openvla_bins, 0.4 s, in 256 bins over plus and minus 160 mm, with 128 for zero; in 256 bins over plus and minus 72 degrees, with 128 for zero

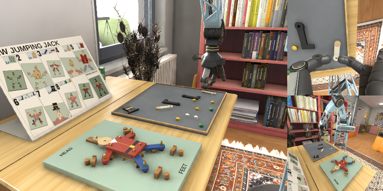R 336 -49 1168, 3 93 37, 62 -31 72, 16, tips 0 -23 158, 30 125 157, 0 17 159, -30 120 161. Base. Camera 421, -1 -94 -35

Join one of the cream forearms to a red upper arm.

131 133 134 128 129 128 30 128 128 128 128 129 127 128 129 129 128 130 128 128 128 128
